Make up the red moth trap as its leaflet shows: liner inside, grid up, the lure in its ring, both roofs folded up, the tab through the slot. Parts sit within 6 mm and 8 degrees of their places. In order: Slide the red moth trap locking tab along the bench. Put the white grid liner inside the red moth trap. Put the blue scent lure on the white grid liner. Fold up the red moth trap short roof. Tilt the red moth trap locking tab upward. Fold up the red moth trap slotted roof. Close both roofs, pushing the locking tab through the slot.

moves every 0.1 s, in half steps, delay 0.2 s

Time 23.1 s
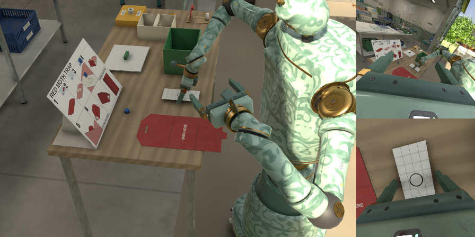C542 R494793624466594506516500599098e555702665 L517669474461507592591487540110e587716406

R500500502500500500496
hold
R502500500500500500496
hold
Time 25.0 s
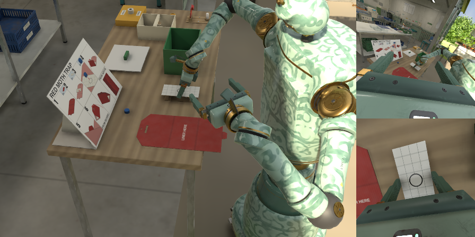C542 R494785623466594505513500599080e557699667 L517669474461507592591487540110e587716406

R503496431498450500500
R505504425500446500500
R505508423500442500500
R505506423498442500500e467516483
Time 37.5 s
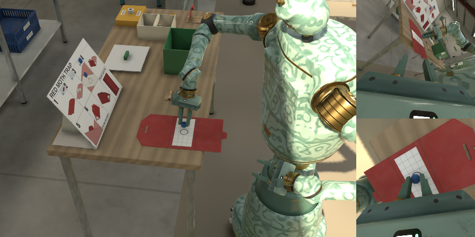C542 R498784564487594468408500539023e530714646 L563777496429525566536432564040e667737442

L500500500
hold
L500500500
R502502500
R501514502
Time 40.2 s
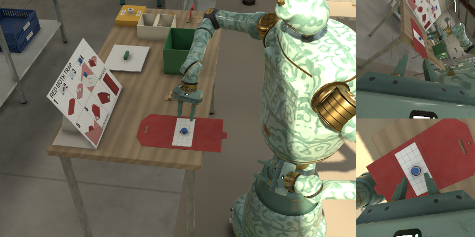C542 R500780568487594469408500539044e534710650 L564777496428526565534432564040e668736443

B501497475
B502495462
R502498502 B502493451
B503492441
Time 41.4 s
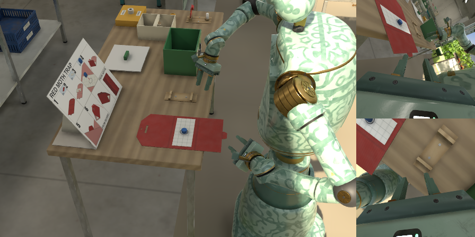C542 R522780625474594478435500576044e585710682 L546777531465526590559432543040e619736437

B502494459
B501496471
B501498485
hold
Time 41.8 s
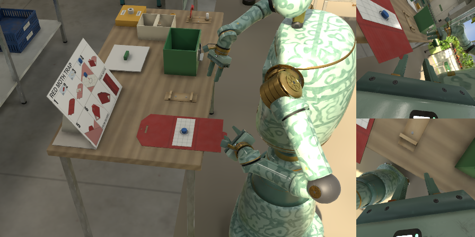C542 R534780640471594482447500585044e607710688 L544777544478526594565432533040e601736440

hold
hold
hold
R504502481491504504500 L501520497
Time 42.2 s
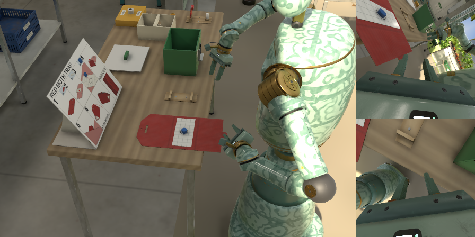C542 R535780641471594482448500586044e610710688 L544777545480526595565432532040e598736441

R506506461480508508500 L502540495
R509508441470512512500 L503540497
R508510428463516515500 L503532497498498501500
R510512417455518517500 L503522497
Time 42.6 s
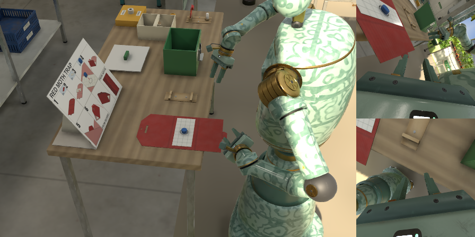C542 R536781636466591474452507587044e612711688 L545783544480525595565432532040e599738443

R513510411452520519500 L501512497
R514510409450520520500
R513510407450520520503 L500502500
R514510409450520520500
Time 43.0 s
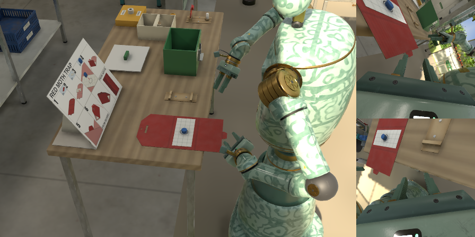C542 R538784618451573453461530587044e618718686 L545787544479526594565432533040e601740445

R515508411450520520500
R514506420453518518500e562590429
R511506434461516515500e558578428
R508506454472514511500
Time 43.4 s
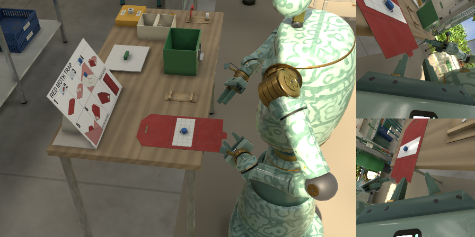C542 R540786598435545439467556576047e627734677 L545787544479526594565432533040e601740445

R505504470481510507500
R504500481489504504500
R501500491494502502500
hold
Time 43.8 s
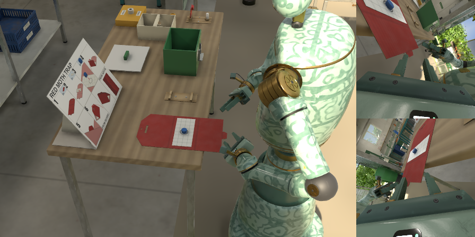C542 R542787589427528437468567567047e636747665 L545787544479526594565432533040e601740445

hold
R499500498
hold
hold
hold
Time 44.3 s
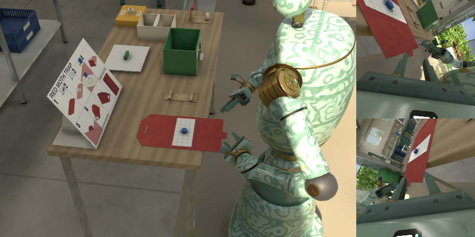C542 R542787588427526437468568566047e636748664 L545787544479526594565432533040e601740445

R502504499490502497500 L500504500507498491500
R499508498477504492497 L501510502514498480500
R497512499467504487500 L502514506518496469500
R497516499461506483500 L502518506523494459500
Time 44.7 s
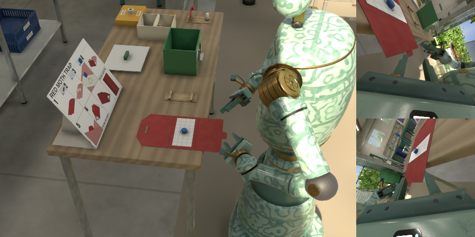C542 R542788588426524437470572563047e636748664 L545788544479524595561428532040e602740446

R497520499456508481500 L502520506527494453500
R497520499449508479497 L502522506528494450500
R497520499449506479500 L500522506527494453500
R495518498452506480500 L499520509526494456500
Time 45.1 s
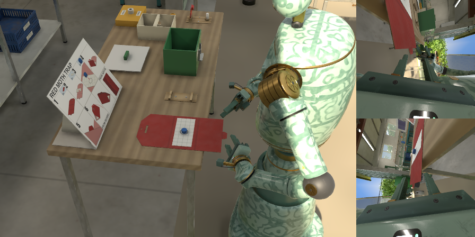C542 R541792588425514435483591538041e628747667 L546792545481512597535408518040e601745451

R492516495461506483500 L499516513520494464500
R487512490469506486497 L497512520514496475495
R478508483482504492500 L494506534508498486500
R469504476492502497497 L490502547503500492494
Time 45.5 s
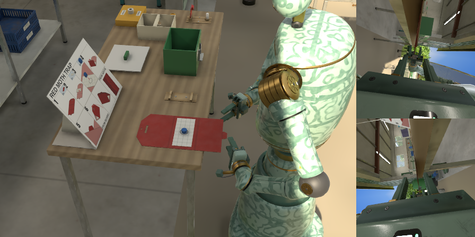C542 R540795587424502435497600507038e621750665 L545796548479501598505400502040e601750456

R466500474497500499500 L490500545
R472498477499500498497 L493500537
R483500485 L496500523
R493500492 L498500511
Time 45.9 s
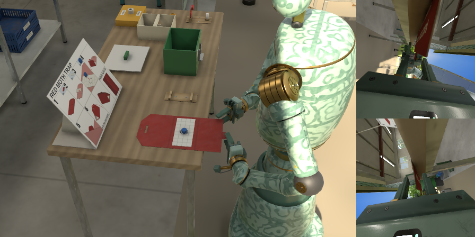C542 R533796582423500436500600500032e616754661 L543797557479500598500400499032e598755462

hold
hold
R500500500
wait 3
R500496500500500500491 L502498499500500500495
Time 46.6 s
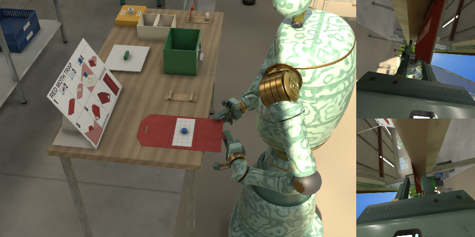C542 R532796581423500436500600500032e614755659 L543797559479500598500400500032e597756463

R500492500 L504496499500500500491
R500494500500500500491 L502496499500500500491
R500498500500500500491
R500500500500500500492
hold
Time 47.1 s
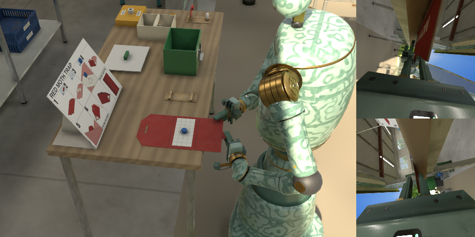C542 R531795581423500436500600500018e615754659 L543796559479500598500400500020e598756463

hold
R502498499500500500496 L502500499500500500491
hold
R500500500500500500497
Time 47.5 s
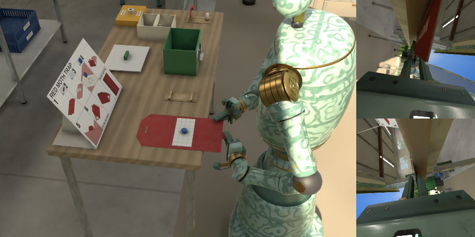C542 R531795581423500436500600500010e615755659 L543796559479500598500400500020e598756463

L500500500500500500496
hold
hold
hold
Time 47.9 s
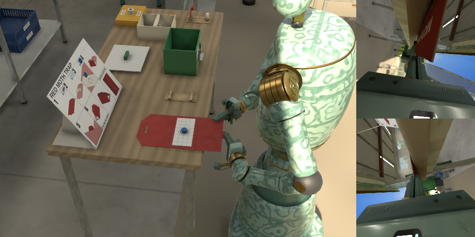C542 R532795581423500436500600500001e615755659 L543796559479500598500400500004e598756463

L500496500498500484500
L501494502494500464500
L500492500492500441500
L498490501490500425500
L496490501489500416500
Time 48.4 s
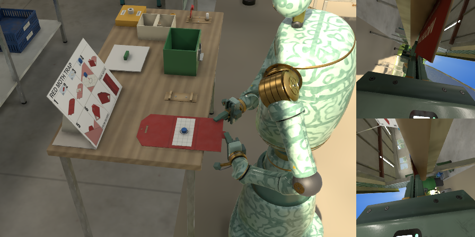C542 R532795581423500436500600500001e615755659 L543796560479505598487401502004e596755460

L494490502489502416500
L494494500491500426500
L495496498491500439497
L496496500493500449500
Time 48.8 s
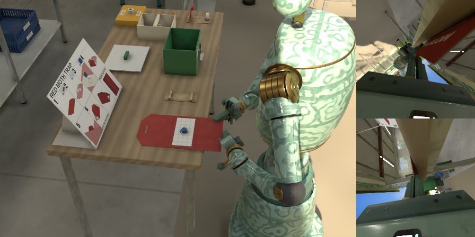C542 R532795581423500436500600500001e615754659 L543794560488523597435425509004e576749447

L497498499493500455500
L497500499494500464500
L499500498496500474525
L501500497499500486500
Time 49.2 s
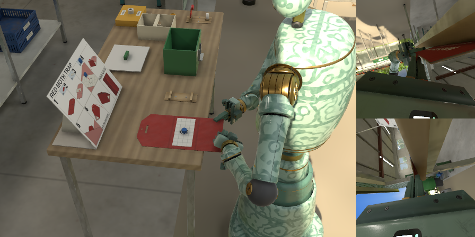C542 R532796580423501436501600500001e615755659 L541793560498531595411457512001e555743444

hold
L501500502499502498500
hold
L500498500500500500500
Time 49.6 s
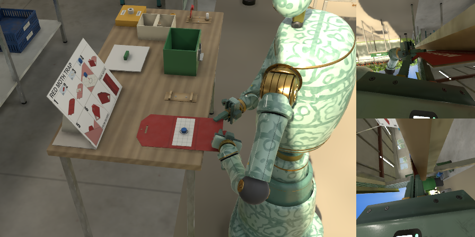C542 R531795580423500436500600500001e615755659 L541793559502533595406469512026e550741444

hold
hold
hold
L503498490502500512500
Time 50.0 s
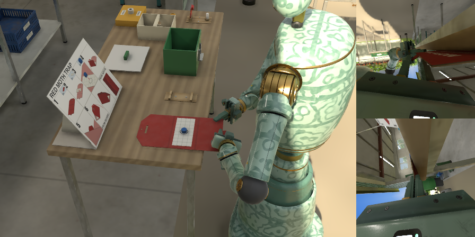C542 R531795581423500436500600500001e615754659 L541793560502533594406469513026e549741444

L507494478505500524500
R502498499 L510492464506500536500e587500477
L509490456505500545500e605496478
L506488450503502552500
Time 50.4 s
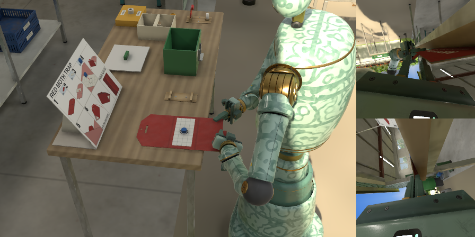C542 R531795581423500436500600500001e615755659 L542792557500531595409461512026e555741442

L502486450503504557500
L495484455501506558500
L491484461497508557500
L490482463495510558500
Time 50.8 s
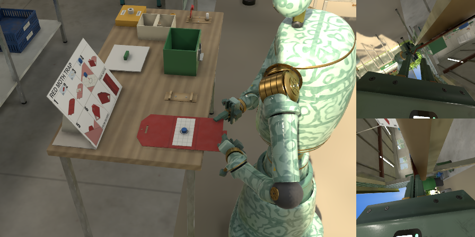C542 R532795581423500436500600500001e615754659 L543790547491527596430430513026e576739438

R500498500 L488482464493510559500
R504488500501500502500 L488482464492508557500
R506478500 L488482464494508556500
R510468498 L488482464494510556500
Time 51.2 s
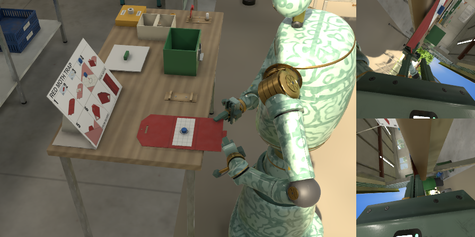C542 R532795580423500436500600500001e615754659 L541786538486526596467408520026e586735436

R512460498499500503500 L488482464495510558500
R514452499500500504500 L487480462495510558500
R514448499 L485482463494510556500
R516446498500500504500 L478482470494510552500
